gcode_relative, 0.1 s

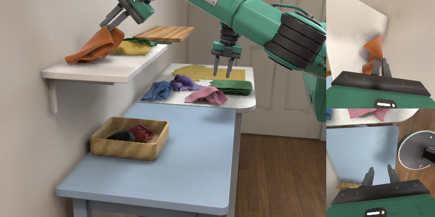R 458 -135 985, 14 4 -99, -98 -17 -15, 40. L 736 411 1219, 75 1 -67, 67 1 75, 7. Base. Camera 376 1408 1328, 19 -93 -31, -98 -21 1

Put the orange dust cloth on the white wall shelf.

T2 G91 G1 X-6.8 Y0.1 Z-5.4 A0.1 B0.8 C0.0 S4.8
